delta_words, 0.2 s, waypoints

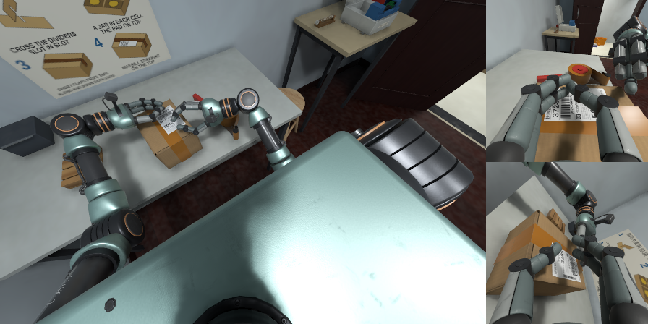R -209 421 349, -96 16 -21, -24 -86 45, 15, tips 0 -17 146, 12 15 147, -12 15 146. L -292 426 417, 76 24 60, 62 0 -79, 0, tips 0 7 144, 12 -2 146, -12 -4 146. Base. Camera 589, 0 90 44, 100 0 0

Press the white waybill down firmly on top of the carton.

R right 0 open 1t500501500i500500500m500500500 L right 5 up 1 near 17 tipaway 0t500499500i500500499m500500500 B500500500
